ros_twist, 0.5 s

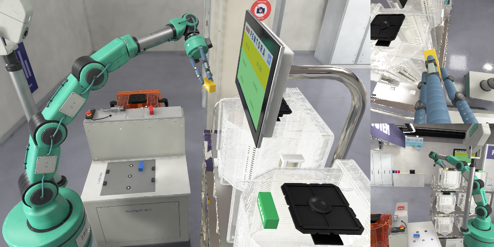R 754 289 530, 29 -74 -60, -70 -59 40, 34. Camera 696 -787 988, -3 84 -54, 100 3 -1

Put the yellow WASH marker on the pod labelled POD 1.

twist: {linear: {x: 0.157, y: -0.158, z: 0.004}, angular: {x: -0.01, y: 0.01, z: -0.19}}
gripper: {position: 0.025}
